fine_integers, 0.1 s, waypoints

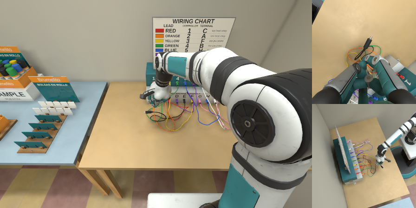R 531 183 1041, 9 14 -99, 97 -25 5, 21, tips 0 25 105, 6 -4 143, 15 10 147, 4 -11 124, 23 10 79. Base. Head 0 45. Camera 23 188 1557, 71 0 -71, 0 -100 0
53133,18254,104076,-24277,-18894,-2348,2053,0,2498,10484,618,-444,14338,1526,1049,14739,400,-1056,12438,2340,958,7871,0,0,0,11,7847

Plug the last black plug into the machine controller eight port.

53134,18267,104114,-24235,-18953,-2363,2848,0,2786,10018,179,-178,14074,1568,681,14592,1260,-1638,11171,2112,690,9171,5,-4,0,-68,7911
